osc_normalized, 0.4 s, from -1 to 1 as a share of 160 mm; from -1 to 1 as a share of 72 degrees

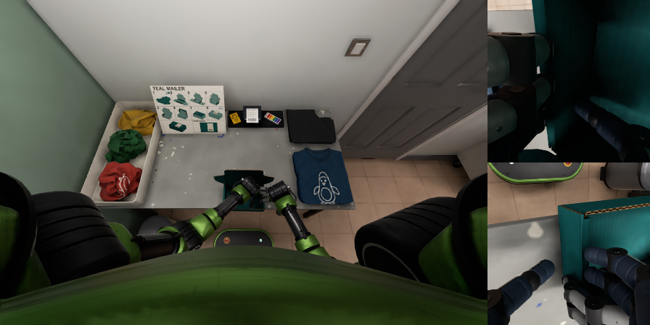R 322 -124 70, 10 38 -92, -4 93 37, 29, tips 0 -23 145, 12 24 145, -12 23 147. L 371 -101 43, 15 -60 -79, 10 80 -59, 9, tips 0 14 145, 12 -13 146, -12 -12 147. Base. Head 0 65. Camera 89 0 1022, 43 0 -90, 0 -100 0

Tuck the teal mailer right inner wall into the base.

[0.009, -0.021, 0.229, 0.000, 0.000, 0.000, 0.60, 0.000, 0.000, 0.000, 0.000, -0.008, 0.008, 0.000, 0.002, -0.001, 0.009, -0.001, -0.004, 0.000, 0.000, 0.000, 1.00, 0.000, 0.000, 0.000, 0.000, 0.000, 0.000, 0.000, 0.000, 0.000, 0.000, 0.000, 0.000, 0.000, 0.000]
